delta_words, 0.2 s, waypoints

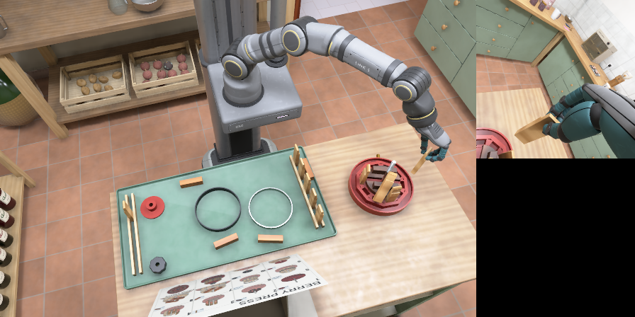R 442 840 513, 1 100 0, 71 -1 -70, 4, tips 12 33 105, 19 49 106, 3 49 105. Base. Camera 1128, -5 85 52, 100 5 0

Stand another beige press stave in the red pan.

R right 8 down 58 ccw 1 close 4t500511496i499494498m500495498 B500500500
